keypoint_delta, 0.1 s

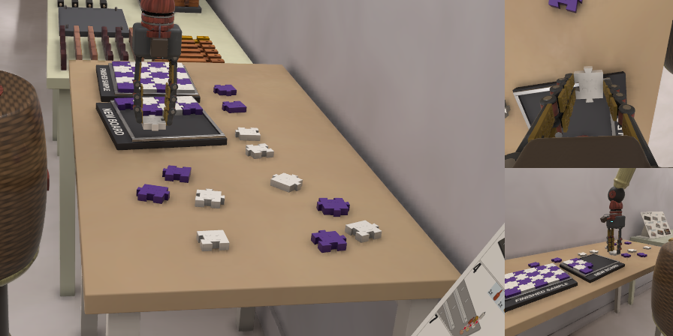R -151 578 1617, 0 100 -2, -98 0 -22, 44. Base. Camera 659, 3 39 92, 100 -9 0

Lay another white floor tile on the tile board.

R474504562494499505504499502 B500500500
